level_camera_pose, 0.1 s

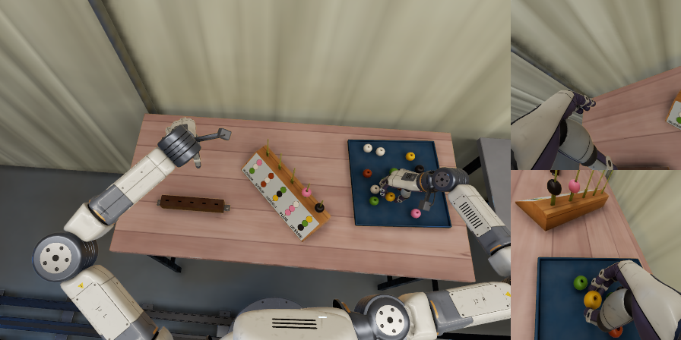R 435 1090 389, -1 99 -15, -78 9 62, 24, tips 15 26 125, 24 65 126, 6 66 126, -10 40 63, -21 39 57. L -187 845 455, 0 100 0, 25 0 -97, 96, tips 15 12 123, 21 -106 124, 4 -106 125, -13 -107 122, -28 -104 102. Base. Camera 1151, -2 91 41, 100 2 0
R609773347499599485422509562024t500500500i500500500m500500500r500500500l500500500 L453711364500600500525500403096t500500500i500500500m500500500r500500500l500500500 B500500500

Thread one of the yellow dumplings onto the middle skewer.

R598765349500599485417509555009t501510498i499493498m500495498r500500497l500501498
